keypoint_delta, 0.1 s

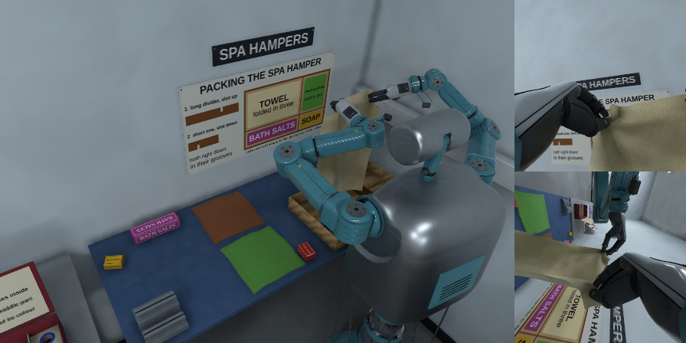R 463 655 1350, -59 56 57, -77 -20 -60, 3, tips 19 39 123, 21 58 125, 4 57 125. L 317 655 1255, -4 51 86, 69 64 -35, 0, tips 16 -41 122, 21 -56 125, 4 -54 124. Base. Camera 1200, 1 60 80, 100 -2 0

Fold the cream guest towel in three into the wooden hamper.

R500500500497499497504501503t498510496i499490496m500498498 L500500500t501490496i499509496m500502499 B500500500
